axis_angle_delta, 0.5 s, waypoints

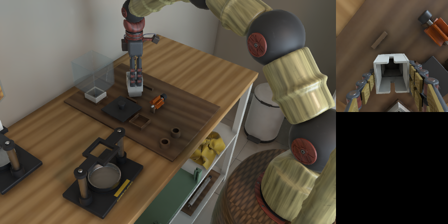R 774 -184 913, -1 0 -100, -81 59 1, 59. Camera -21 565 1674, 48 -59 -65, -74 -67 6

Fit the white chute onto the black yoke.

position: -1.1 1.6 5.5; rotation: -0.13 -0.14 -0.98 1.5; gripper: 5.1
